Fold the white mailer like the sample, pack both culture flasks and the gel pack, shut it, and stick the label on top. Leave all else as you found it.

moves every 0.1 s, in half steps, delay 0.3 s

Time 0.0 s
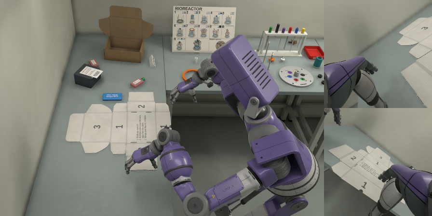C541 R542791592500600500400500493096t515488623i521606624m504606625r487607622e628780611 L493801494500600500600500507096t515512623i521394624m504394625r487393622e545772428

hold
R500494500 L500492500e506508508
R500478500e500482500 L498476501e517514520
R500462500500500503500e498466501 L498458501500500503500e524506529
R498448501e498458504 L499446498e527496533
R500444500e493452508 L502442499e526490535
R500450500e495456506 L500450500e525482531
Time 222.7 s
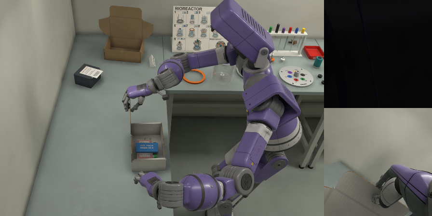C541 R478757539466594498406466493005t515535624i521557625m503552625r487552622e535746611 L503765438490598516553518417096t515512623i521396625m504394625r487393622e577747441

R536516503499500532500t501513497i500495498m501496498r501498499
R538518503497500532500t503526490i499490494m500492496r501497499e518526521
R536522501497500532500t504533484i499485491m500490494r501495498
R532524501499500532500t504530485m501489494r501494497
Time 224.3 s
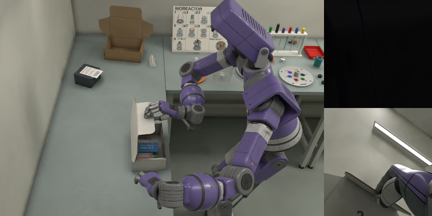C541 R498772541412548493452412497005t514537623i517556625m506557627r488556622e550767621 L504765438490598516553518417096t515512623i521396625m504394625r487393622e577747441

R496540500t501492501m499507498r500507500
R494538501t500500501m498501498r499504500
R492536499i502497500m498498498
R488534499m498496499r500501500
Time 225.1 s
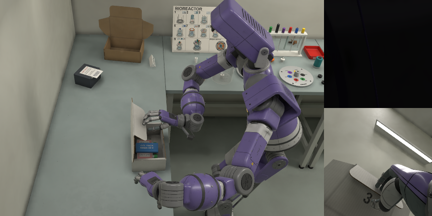C541 R497785541412548493452412497032t515525624i521573626m503571624r487569622e553771620 L504765438490598515553518417096t515512623i521396625m504394625r487393622e577747441

R488510499i500495499
hold
hold
Ri499499500
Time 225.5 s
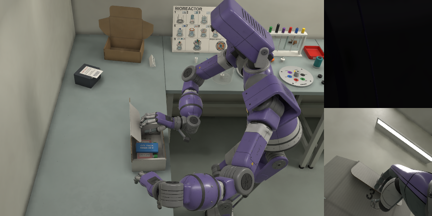C541 R494789540413548493452412497028t515525624i522567625m504569625r488569622e553772619 L504765438490598515553518417096t515512623i521396625m504394625r487393622e577747441

hold
hold
Ri500500501
hold
Ri500501500
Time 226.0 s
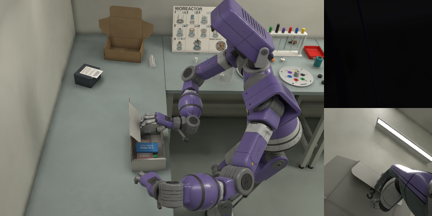C541 R494789540413548493452413496027t515525624i521566625m504569625r488569622e553772619 L504765438490598515553518417096t515512623i521396625m504394625r487393622e577747441

hold
hold
hold
hold
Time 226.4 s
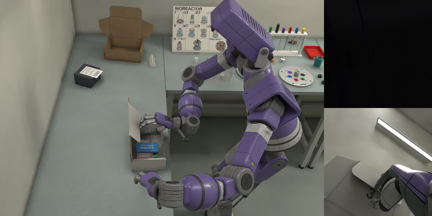C541 R494789540413548493452413496028t515525624i521567626m504569625r488569622e553772619 L504765438490598515553518417096t515512623i521396625m504394625r487393622e577747441

hold
Ri499500500
hold
hold
hold
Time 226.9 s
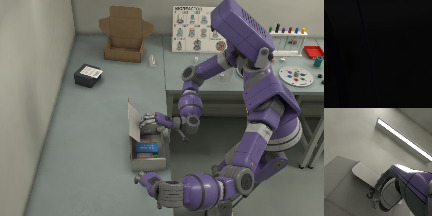C541 R494789540413548493452413496028t515525624i521568625m504569625r488569622e553772619 L504765438490598516553518417096t515512623i521396625m504394625r487393622e577747441

hold
hold
hold
Ri501500500
hold
hold
Ri500499500
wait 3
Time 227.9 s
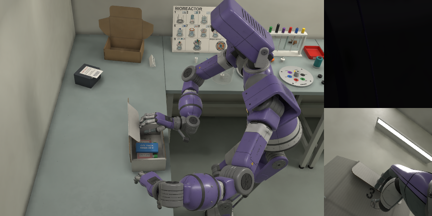C541 R494789541413548494452413496029t515525624i521569626m504569625r488569622e553772619 L504765438490598515553518417096t515512623i521396625m504394625r487393622e577747441

hold
R537496509t500499500i500500499e505500514 L493506513514492495500t500491502i500505501m500504500r500505500
R574494520500496498500e515504531 L484512525525484488500t500485502i500510501m500510500r500510500
R585496529499490494500e522502548 L483516532531482485500t500485501i500510500m500512500r500512500
R573498536499486490500i500501500e523494560 L483514534531482485500t500490500i500507499m500512500r500511500
R550496548493484487500i500501501e522482574 L483516532531480485500t500491499i500508499m500512500r500512500
R523494556485486485500e521470582 L483518532531480485500t500489500i500511500m500512500r500512500
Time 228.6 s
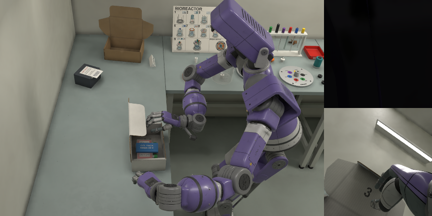C541 R504788543414550491451413496029t515524624i521568625m504569625r488569622e555772622 L502766441494596526560524424083t515501625i521405627m504401625r487401622e576749442

R493490563477488484500e522456586 L483518532531482485500t500488500i500511500m500512500r500512500
R474488569471488484500e524444586 L483514532529482487500t500489500i500512500m500512500r500512500
R466488573466488483500e528438588 L485518531531482485500t500491500i500512500m500512500r500512500
R464490571466488483500e533438579 L485516531531482485500t500500499i500502500m500501500r500506500
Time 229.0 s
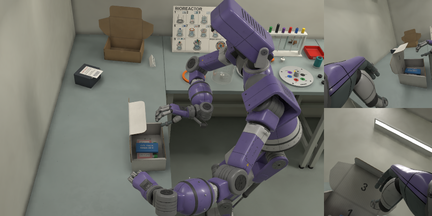C541 R512787555422557476442419498030t515524624i521570626m504569625r488569622e561766641 L498769450499587550574534442052t515486625i521418626m504419625r487418622e574754446

R462490574466490483500e538438571 L485518531531480485500t501492498i500505499m500503499r500504500
R464488571468490483500 L485516531529480487500t500498500i500503500m500503500
R464490571468490483500 L485518531529482487500t500498501i500504500
R462490572468490483500 L485518533531482485500t500497500i500503500m500501500
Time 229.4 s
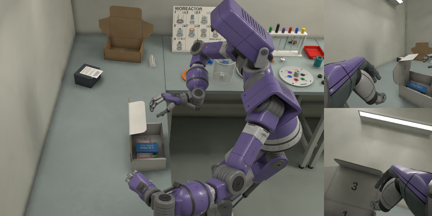C541 R505785568431558458432427509030t515524624i521569626m504569625r488569622e565756655 L495772457500575567584536459038t515479624i521426626m504427625r487429622e574759449

R462490572466488483500 L485518533531482485500t500499500i500501500m500501500
R466490567468490483500 L487516531529482487500
R476494548477492488500 L490512523521486490500t500502500i500499500
R484496529485496493500e525508508 L495508514513492493500
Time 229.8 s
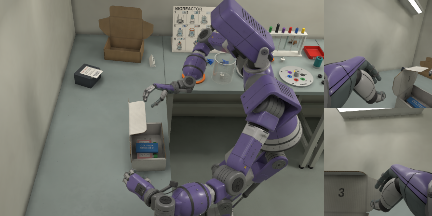C541 R498783582442555439422440520030t515524624i521569626m504569625r488569622e574744667 L491775464497558581592534480029t515474624i521431625m504430625r487430622e576766454

R487498515490496495500e534534501 L497506510510494495500
R489498517490496495500e544550498 L495506508508494497500
R490496521490498495500e546554494 L495504508508494497500
R488498523490498495500e545556488 L497508510510494495500
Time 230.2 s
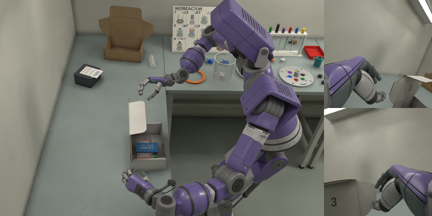C541 R493781591450549428417450524030t515524624i521569626m504569625r488569622e581741671 L489777469493546589595529492030t515476624i521431625m504431625r487430622e578772459

R484494527488496495500e544562478 L495506514514492495500
R475496536481494490500 L492512523519488490500
R470500543473494484500 L488516529525486488500
R467500535469492485500e504564455 L487516533529484487500
